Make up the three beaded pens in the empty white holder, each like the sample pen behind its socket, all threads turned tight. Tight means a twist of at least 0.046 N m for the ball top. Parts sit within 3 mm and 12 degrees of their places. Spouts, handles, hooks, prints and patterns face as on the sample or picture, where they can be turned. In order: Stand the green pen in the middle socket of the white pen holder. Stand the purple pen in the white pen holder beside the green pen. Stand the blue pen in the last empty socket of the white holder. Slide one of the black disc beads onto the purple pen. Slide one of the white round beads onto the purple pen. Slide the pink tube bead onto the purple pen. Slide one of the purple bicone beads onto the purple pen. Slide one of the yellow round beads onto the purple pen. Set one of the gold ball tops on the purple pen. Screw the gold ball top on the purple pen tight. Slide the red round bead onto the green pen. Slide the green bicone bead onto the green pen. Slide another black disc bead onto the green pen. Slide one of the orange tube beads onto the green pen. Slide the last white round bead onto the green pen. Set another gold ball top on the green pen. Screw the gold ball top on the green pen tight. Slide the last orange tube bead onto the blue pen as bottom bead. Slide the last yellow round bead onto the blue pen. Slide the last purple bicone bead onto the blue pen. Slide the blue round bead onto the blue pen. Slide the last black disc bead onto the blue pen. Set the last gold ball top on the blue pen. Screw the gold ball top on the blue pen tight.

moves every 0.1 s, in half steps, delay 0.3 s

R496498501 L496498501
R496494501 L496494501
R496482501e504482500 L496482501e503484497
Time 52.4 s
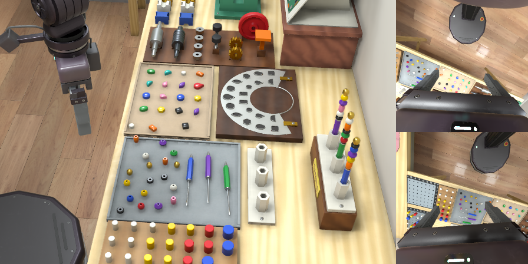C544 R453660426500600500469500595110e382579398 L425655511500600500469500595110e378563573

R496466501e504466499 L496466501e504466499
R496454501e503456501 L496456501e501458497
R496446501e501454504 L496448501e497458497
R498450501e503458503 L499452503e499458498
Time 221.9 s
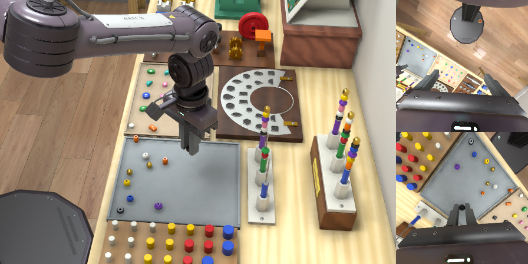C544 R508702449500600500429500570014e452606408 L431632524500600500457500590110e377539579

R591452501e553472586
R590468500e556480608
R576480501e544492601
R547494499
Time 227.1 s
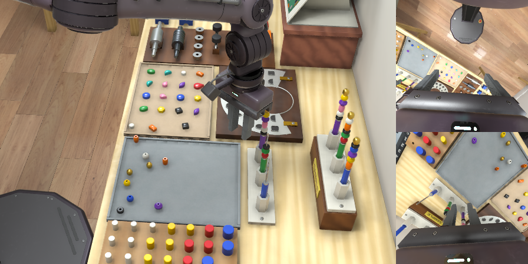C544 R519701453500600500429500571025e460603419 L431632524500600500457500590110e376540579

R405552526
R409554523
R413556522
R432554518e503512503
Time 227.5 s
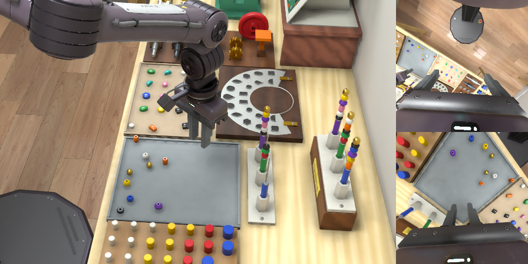C544 R501711458500600500429500571025e455607411 L431632524500600500457500590110e376540579

R461544509
R483528506
R492512502
hold
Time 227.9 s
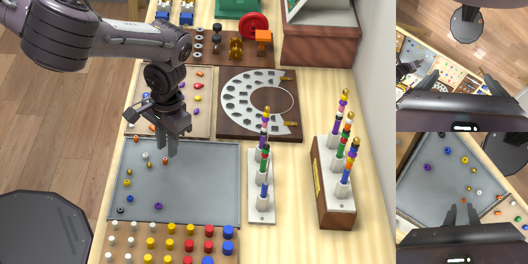C544 R487723462500600500429500571025e454610411 L431632524500600500457500590110e376539579

R498498500
hold
hold
hold
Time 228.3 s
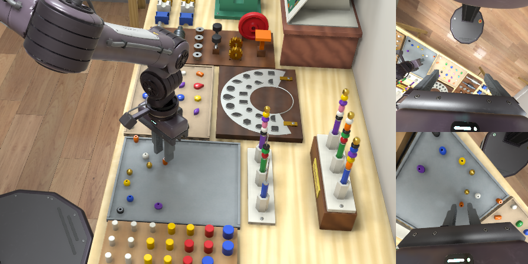C544 R486725462500600500429500571025e454611411 L431632524500600500457500590110e376539579

hold
hold
R500498502
hold
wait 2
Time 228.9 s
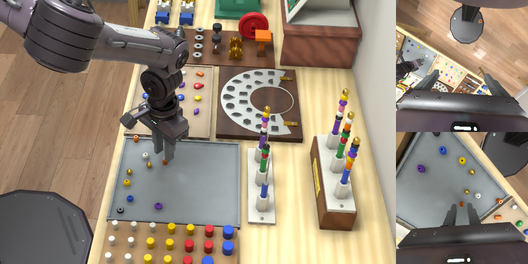C544 R487725462500600500429500571025e454611411 L431632524500600500457500590110e376539579

R498512500
R500524500
R500528500
R500524500
R498514500
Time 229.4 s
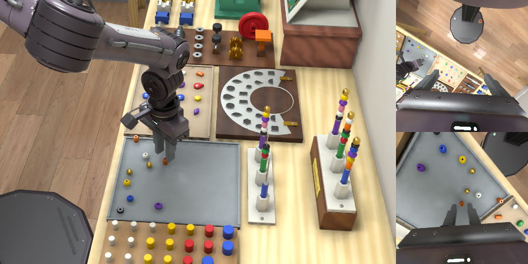C544 R487728462500600500429500570025e455612413 L431632524500600500457500590110e376539579

hold
hold
R498496500500500500483
R498498500
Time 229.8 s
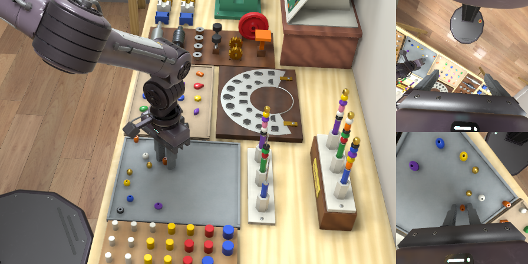C544 R487732462500600500429500570025e456613414 L431632524500600500457500590110e376539579

hold
hold
hold
hold
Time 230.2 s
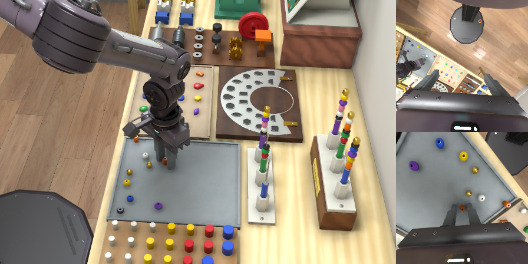C544 R487732462500600500429500570017e456613414 L431632524500600500457500590110e376539579

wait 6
R496482501
R500460500
R512436497
R527422494
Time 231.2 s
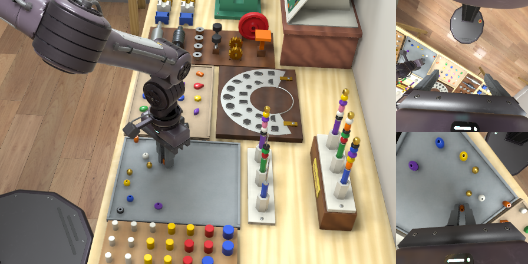C544 R487729462500600500429500570011e456613414 L431632524500600500457500590110e376539579

R550424486e502474500
R570432482
R577438480
R577440480
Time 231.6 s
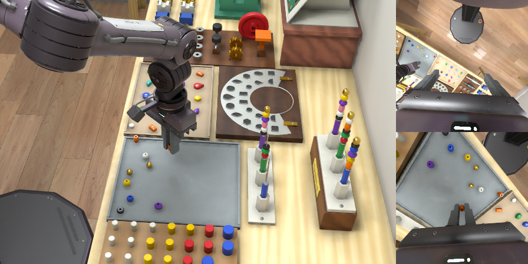C544 R494715460500600500429500570011e454608410 L431632524500600500457500590110e377539579

R577436480
R576436480
R576438480
R578440482e534476558
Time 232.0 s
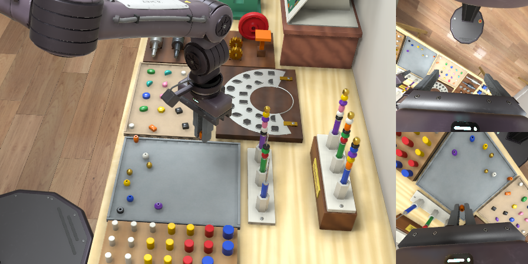C544 R512702455499600500429499570011e457604414 L431632524500600500457500590110e377539579

R582454481
R584466482
R565484487
R541494492
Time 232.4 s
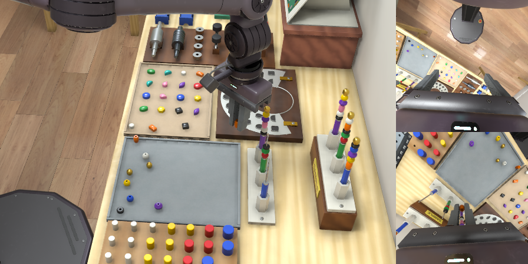C544 R530689451499600501429499570011e463600426 L431632524500600500457500590110e376540579

R518496496
R501496498
hold
hold
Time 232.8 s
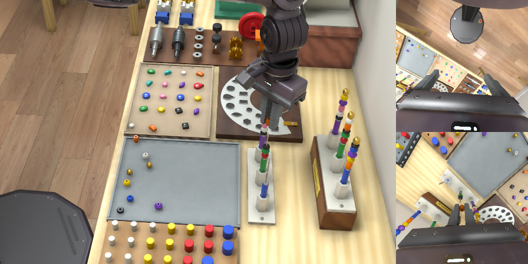C544 R542688449500600500429500570011e469601439 L431632524500600500457500590110e376540579

hold
hold
hold
hold
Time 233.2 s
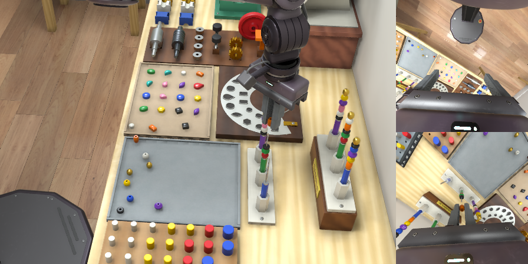C544 R541687449500600500429500570011e469601439 L431632524500600500457500590110e376540579

hold
hold
R492496502
R490496500
R492498500
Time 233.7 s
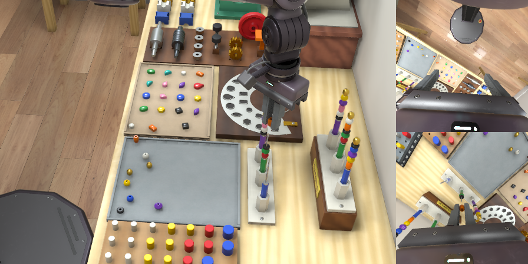C544 R542688449500600500429500570011e469601439 L431632524500600500457500590110e376540579

hold
hold
hold
R493508497
